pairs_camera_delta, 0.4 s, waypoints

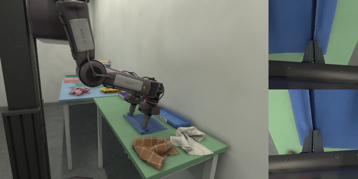R 57 193 738, -27 96 9, 86 20 46, 2. L -20 157 891, -26 96 9, -86 -19 -47, 2. Base. Camera 365, 3 -98 -21

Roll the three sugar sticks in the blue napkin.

R: position x=+1 y=+1 z=+0 rotation rx=+0.0 ry=+0.0 rz=+0.1 grip=-2 | L: position x=+0 y=+2 z=+1 rotation rx=+0.2 ry=+0.1 rz=+0.1 grip=-2 | base forward=+0 left=+0 turn_left=+0.0
